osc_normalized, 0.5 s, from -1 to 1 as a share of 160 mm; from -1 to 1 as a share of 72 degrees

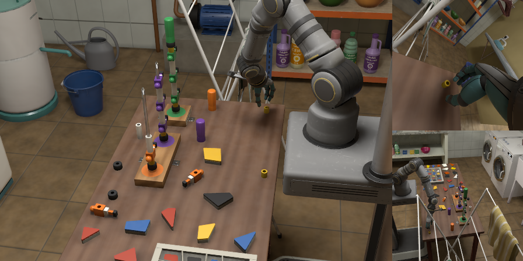R 268 -338 65, 1 -1 -100, -53 -85 0, 35, tips 12 16 105, 20 63 105, 6 63 105. Base. Camera 158 1237 1069, 18 -79 -58, -98 -19 -4

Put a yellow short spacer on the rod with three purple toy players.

[-0.076, -0.071, -0.063, -0.008, -0.014, -0.041, 0.13, 0.000, 0.000, 0.000, 0.000, 0.000, 0.000, 0.000, 0.000, 0.000, 0.000, 0.000, 0.000]
